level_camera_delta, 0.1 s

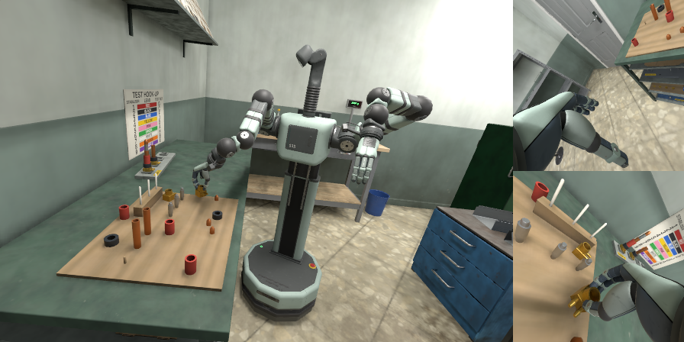R -175 385 826, 0 100 0, -89 0 45, 19, tips 13 23 104, 20 54 105, 5 54 105, -8 35 48. L 334 214 661, 0 100 0, 41 0 91, 81, tips 13 10 103, 18 -89 104, 3 -89 105, -11 -90 102. Base. Camera 455, 4 34 94, 99 -11 0

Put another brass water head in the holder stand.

R465489545499490499485t501514496i499492498m500492497r500500500 L499500501500500500500 B500500500
